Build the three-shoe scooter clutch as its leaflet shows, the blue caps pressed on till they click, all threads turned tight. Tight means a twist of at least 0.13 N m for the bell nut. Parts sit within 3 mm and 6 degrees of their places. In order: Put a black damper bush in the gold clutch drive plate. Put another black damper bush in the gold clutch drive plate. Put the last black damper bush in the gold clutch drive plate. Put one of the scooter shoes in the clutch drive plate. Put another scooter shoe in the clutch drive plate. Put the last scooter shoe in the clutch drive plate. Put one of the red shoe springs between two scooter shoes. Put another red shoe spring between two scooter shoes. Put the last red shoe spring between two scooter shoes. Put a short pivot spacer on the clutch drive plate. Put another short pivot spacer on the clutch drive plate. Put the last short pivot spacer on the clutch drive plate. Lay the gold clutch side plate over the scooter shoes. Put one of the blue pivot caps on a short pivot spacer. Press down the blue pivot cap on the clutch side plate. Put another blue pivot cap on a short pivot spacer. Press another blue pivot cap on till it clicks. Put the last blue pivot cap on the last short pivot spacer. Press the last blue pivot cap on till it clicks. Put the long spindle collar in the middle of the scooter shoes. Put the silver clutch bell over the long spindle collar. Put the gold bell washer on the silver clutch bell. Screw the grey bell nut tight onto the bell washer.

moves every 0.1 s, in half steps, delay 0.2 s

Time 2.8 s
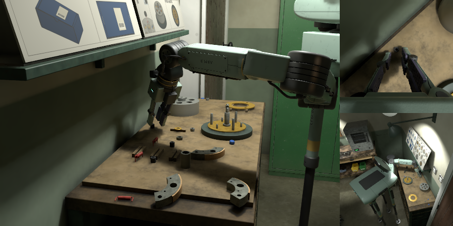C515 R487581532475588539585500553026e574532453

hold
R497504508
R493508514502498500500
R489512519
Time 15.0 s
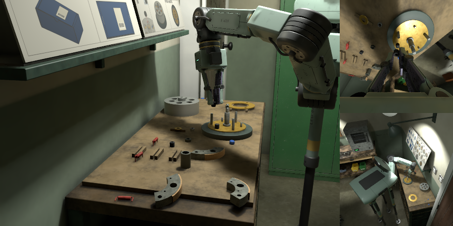C515 R535562527511596472592501538013e572511465

R525540540500478498500e469512514
R511558519
R504556506
R500540502
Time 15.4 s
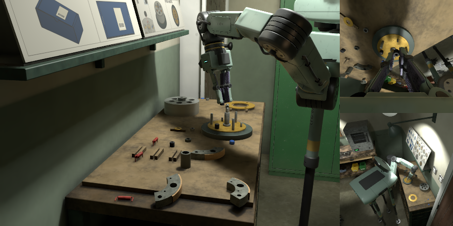C515 R541569536517595474585500553013e565513468

R500522502
R500508500
R500502500
hold
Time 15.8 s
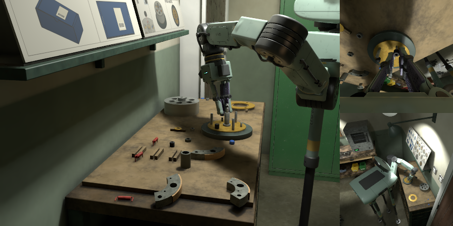C515 R541574536516595474585500553013e563515468

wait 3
R500502500
R500504500
R500508500
R500510502502500502500
R500514502
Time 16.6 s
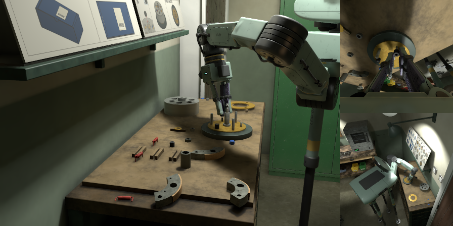C515 R541575536516595474585500553013e563515468

R500518500
R500518500
R500512500
R500506500
